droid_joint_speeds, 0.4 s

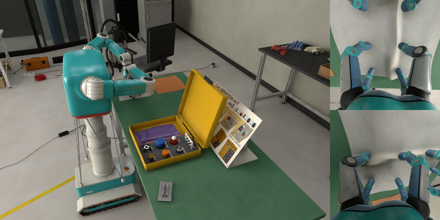R joints 82 5 -77 93 70 -76 58, 321 138 22, 6 24 -97, 70 69 21, 80, tips 0 -48 123, 46 0 123, 0 46 123, -46 0 123. L joints 54 83 -67 137 -101 63 -68, 320 269 23, 6 -23 -97, -71 -70 12, 79, tips 0 46 123, 46 0 123, 0 -46 123, -48 0 123. Torso joints 384. Base. Camera 37 -1480 952, 26 79 -56, 95 -32 -1

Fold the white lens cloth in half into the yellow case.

[0.00, 0.00, 0.00, -0.01, 0.00, 0.00, -0.01, 0.39, 0.000, 0.006, -0.001, 0.000, 0.000, 0.000, 0.000, 0.000, 0.000, 0.000, 0.000, 0.000, 0.01, -0.01, 0.00, -0.01, 0.01, 0.01, 0.00, 0.37, 0.000, 0.000, 0.000, 0.000, 0.000, 0.000, 0.000, 0.000, 0.000, 0.000, 0.000, 0.000, 0.000, 0.000, 0.000, 0.000]
